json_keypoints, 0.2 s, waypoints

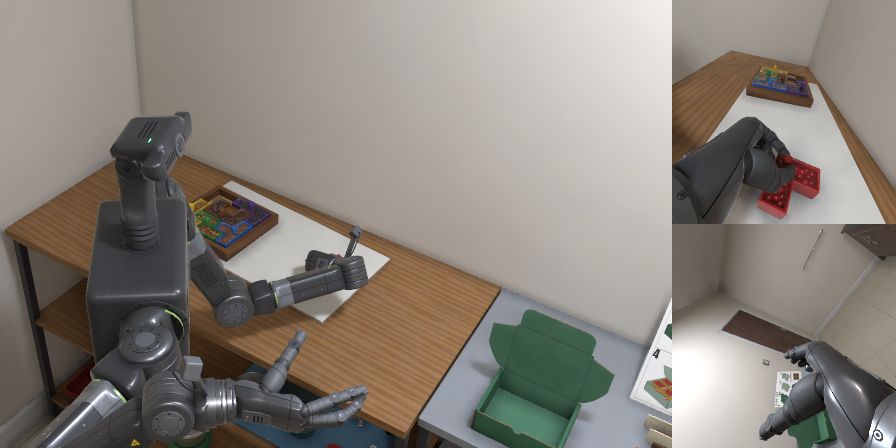R 268 -433 635, 78 60 16, 62 -76 -20, 96, tips 15 -12 123, 21 106 124, 4 106 125, -13 107 122, -28 104 102. L 424 464 57, 30 68 -67, 92 -40 0, 3, tips 15 -33 124, 16 -59 125, 6 -44 71, -10 -40 63, -21 -40 56. Base. Camera 106 -1195 1474, 16 78 -61, 99 -14 7
{"right": {"points": [173.9, -505.3, 615.7, 232.1, -389.5, 646.8, 304.0, -477.4, 623.4], "thumb": [14.9, -12.0, 123.1], "index": [21.1, 105.6, 124.2], "middle": [3.9, 106.3, 125.3], "ring": [-12.5, 106.7, 121.6], "little": [-28.2, 104.4, 102.2]}, "left": {"points": [387.3, 382.5, 136.8, 434.2, 459.5, 56.8, 412.9, 468.9, 56.8], "thumb": [15.3, -33.2, 123.9], "index": [16.1, -59.0, 125.3], "middle": [6.3, -44.0, 71.2], "ring": [-9.5, -40.0, 62.7], "little": [-20.8, -39.8, 56.1]}, "base": [0.0, 0.0, 0.000]}

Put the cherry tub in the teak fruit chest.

{"right": {"points": [173.5, -505.2, 615.9, 231.8, -389.4, 647.0, 303.7, -477.4, 623.5]}, "left": {"points": [387.1, 382.3, 156.7, 432.5, 460.1, 76.8, 414.2, 468.1, 76.7], "thumb": [16.1, -43.6, 120.7], "index": [17.6, -48.6, 122.0], "middle": [6.3, -43.9, 68.9], "ring": [-9.6, -40.0, 60.3], "little": [-20.8, -39.8, 54.1]}}
